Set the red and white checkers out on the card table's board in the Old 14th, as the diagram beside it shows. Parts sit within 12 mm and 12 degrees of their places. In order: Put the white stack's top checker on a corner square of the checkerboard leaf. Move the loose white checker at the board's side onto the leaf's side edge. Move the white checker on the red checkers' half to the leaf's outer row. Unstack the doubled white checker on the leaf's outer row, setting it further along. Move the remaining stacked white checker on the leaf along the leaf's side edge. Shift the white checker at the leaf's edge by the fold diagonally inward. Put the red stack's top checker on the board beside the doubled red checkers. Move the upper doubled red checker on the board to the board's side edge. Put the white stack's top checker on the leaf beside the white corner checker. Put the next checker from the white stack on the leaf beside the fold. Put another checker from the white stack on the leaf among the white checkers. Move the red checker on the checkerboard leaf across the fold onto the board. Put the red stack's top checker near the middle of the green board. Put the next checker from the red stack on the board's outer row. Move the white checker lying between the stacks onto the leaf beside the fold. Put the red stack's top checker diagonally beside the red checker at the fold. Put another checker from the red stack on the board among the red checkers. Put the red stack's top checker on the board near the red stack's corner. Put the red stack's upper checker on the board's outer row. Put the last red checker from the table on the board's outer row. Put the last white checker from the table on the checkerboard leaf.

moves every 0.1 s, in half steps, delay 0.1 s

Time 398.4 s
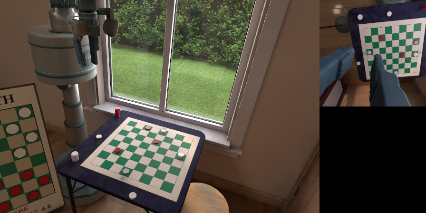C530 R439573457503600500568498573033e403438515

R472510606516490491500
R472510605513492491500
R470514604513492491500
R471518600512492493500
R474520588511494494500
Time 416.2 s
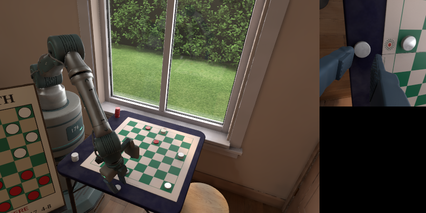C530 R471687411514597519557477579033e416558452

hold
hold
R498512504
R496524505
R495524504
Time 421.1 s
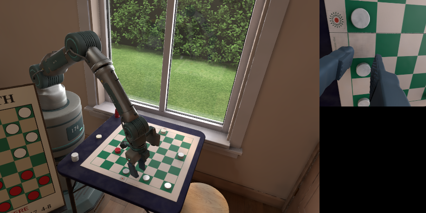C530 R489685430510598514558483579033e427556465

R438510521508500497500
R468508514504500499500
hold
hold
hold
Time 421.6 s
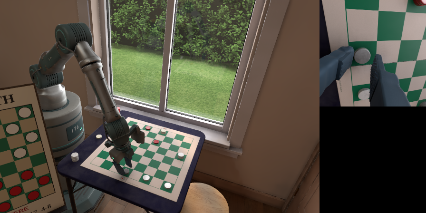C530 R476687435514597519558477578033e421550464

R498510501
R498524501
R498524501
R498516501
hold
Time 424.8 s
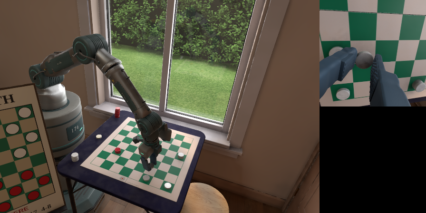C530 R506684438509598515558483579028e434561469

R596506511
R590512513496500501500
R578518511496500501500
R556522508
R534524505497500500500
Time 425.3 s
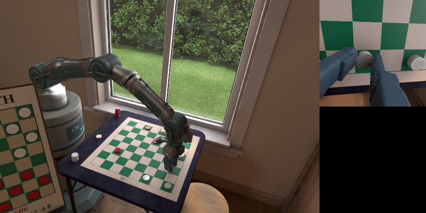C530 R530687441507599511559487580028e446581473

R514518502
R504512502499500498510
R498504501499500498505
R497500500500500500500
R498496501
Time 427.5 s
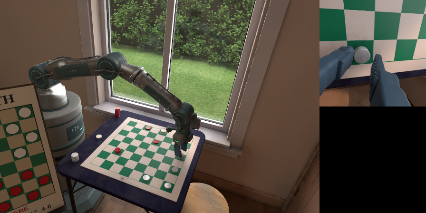C530 R542684465514597519558477578033e451582483

hold
hold
R497498500
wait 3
R498510501
R498524501
R498526501
R498514501
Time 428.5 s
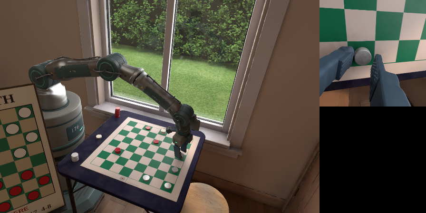C530 R542687464514597519558477578033e452584483

R498504501
R498500501
hold
hold
R498496501500500500492
hold
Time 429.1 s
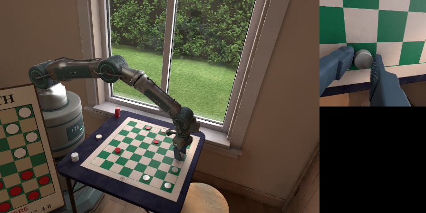C530 R542690465514597519558477578033e452585483

hold
hold
hold
hold
R496494501500500500490
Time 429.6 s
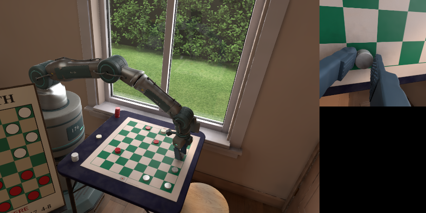C530 R542690465513597519558477578029e452586483

R496476501500500500490
R498460501499500498490
R498466501
R497486502500500500500
hold
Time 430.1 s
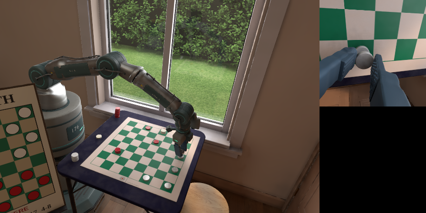C530 R542684465514597518557477579028e451582483

hold
R506490518498502501500
R512488539497504502500
R522492564494506505500
R527504577492508506500
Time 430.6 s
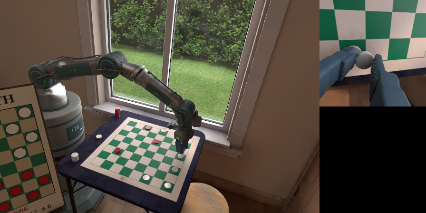C530 R544683470513598517559479578028e452582486

R531516580491508508500
R526524572492506506500
R519528550494506502500
R509528529496504501500
R502522511
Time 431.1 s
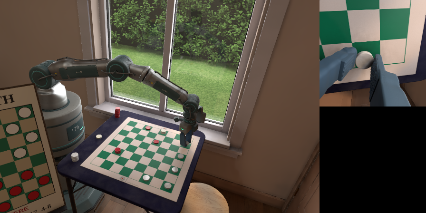C530 R551689487508599509565487575028e457590497

R500512506500500500510
R497504500501500499504
hold
hold
R497496500500500500500
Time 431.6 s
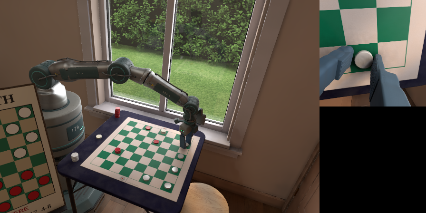C530 R551692488508599509565487575033e458593498

hold
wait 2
R499480501
R496464504
R478460520501498499500
R454470536503496497500
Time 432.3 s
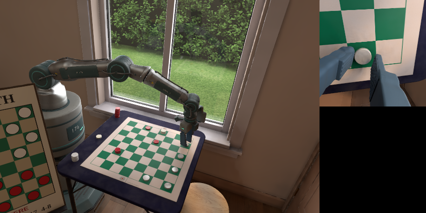C530 R551687488508599509565487575033e458591499

R439476549504496496500
R428482555505496496500
R425488560506494498500
R424492562507494496500
R426496559507494496500
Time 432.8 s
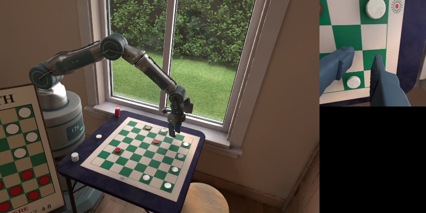C530 R535683502512598514561482577033e450567504

R429498555505494496500
R442504546504496499500
R459508532504498499500
R477506516503498500500
hold
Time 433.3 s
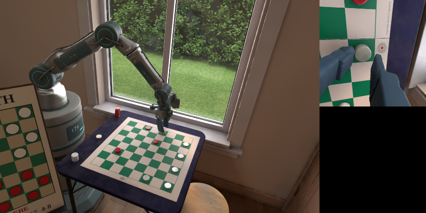C530 R521685514514597518558477578033e443555509

hold
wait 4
R499498498
hold
hold
hold
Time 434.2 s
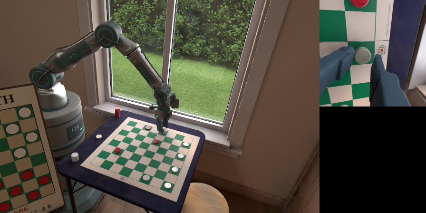C530 R520685514513597519558477578033e443555509

R500510500
R501522502
R500524500
R500514500
R497504500
hold
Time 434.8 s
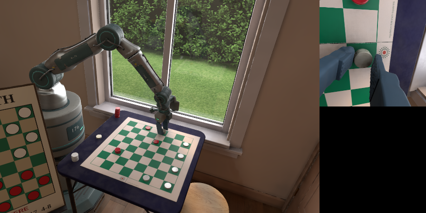C530 R521689514513597519558477578033e445558509

hold
hold
R499498498500500500492
hold
hold
hold
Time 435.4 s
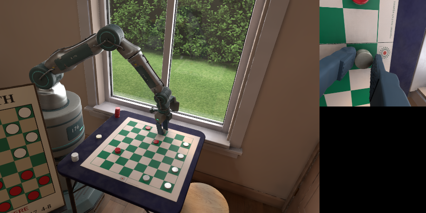C530 R521690514513597519558477578030e445558509

hold
R497496500502500499495
R497486500502500499490
R497466500
R497460500
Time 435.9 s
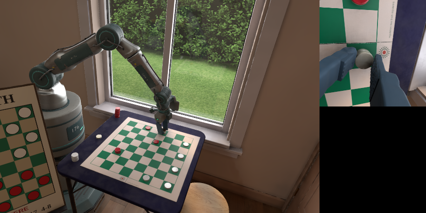C530 R521688514514597519558476578029e445557509

hold
hold
R500500500
hold
R508494497497500500500
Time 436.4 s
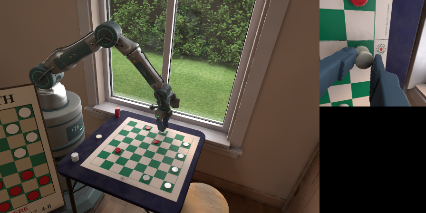C530 R521684514514597519558476578029e443554509

R524488489496500501500
R547490479495500504500
R570498470494500505500
R580510467492500506500
R577520469491500504500
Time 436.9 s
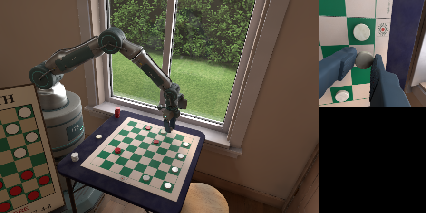C530 R532683509510598515558482579029e447561508

R561526474492500503500
R538530484496500501500
R518526491497500500500
R505516496
R499506498499500498510
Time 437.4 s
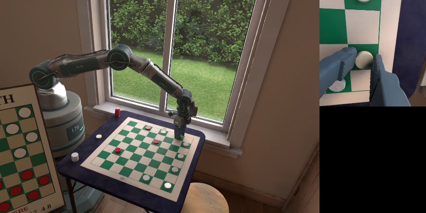C530 R544691505507599510559488580029e456580507

R497500500499500498504
hold
hold
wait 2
R498480501
R497464502
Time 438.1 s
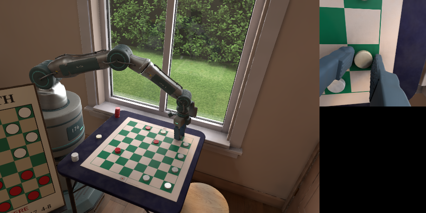C530 R544691505508599510559488580033e456580507

R479462508503500498500
R458474517506500498500
R437484522508500497500
R429490526506500495500
R426496525508500494500
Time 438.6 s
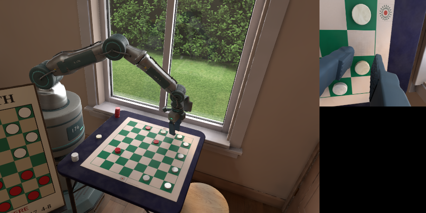C530 R535685509510599514558483579033e451568508

R431500528506500495500
R443506521506500498500
R459508516506500498500
R476506505
hold
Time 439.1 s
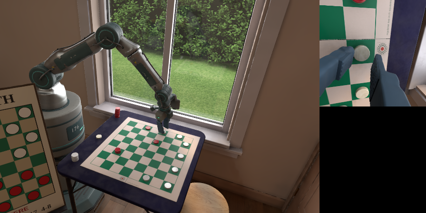C530 R521687514514597519558477578033e444556509

hold
hold
R500512500
R500524500
R497524500
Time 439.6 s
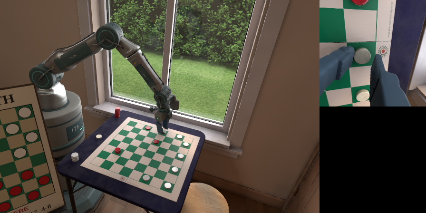C530 R521688514514597519558477578033e444556509

R497514500
hold
hold
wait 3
R497502500502500499493
hold
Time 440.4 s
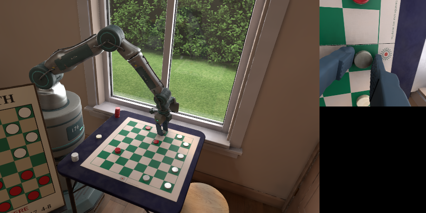C530 R521691514513597518558477578032e446559509

hold
hold
hold
R498502501500500500495
R498490501500500500490
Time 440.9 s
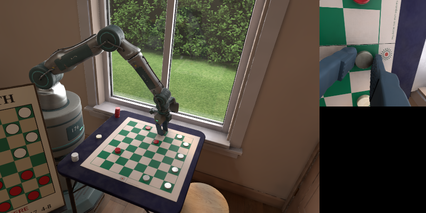C530 R520691514514597519558477578029e446559508

R498470501
R498462501
R497474500
hold
hold
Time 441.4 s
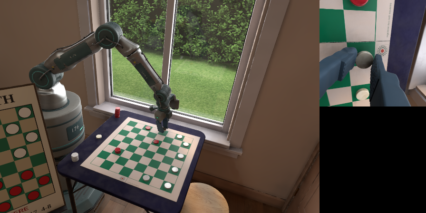C530 R520686514514597519558477578028e444555509

hold
R507492480497500502500
R517490457494500505500
R527498434492498506500
R530512427489500506500
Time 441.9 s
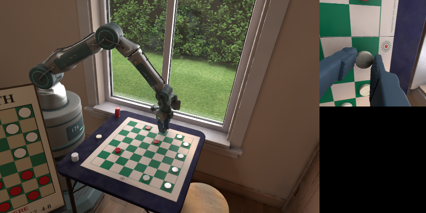C530 R522685510512598517558479579028e445557507

R524522439489500506500
R514526462491500504500
R507520482
R501512494499500498510
R497504500500500500505
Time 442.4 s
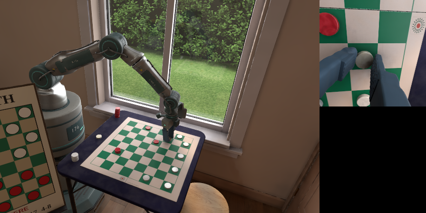C530 R528691497507599510559488580028e449566503

R497500500500500500500
hold
R498496501
hold
hold
hold
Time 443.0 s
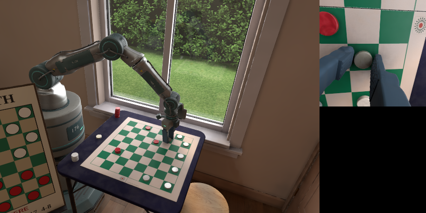C530 R528692497507599510559488580033e450567503

R498480501
R495464504
R473460518502496499500
R450470533502492499500
R429474545502488499500
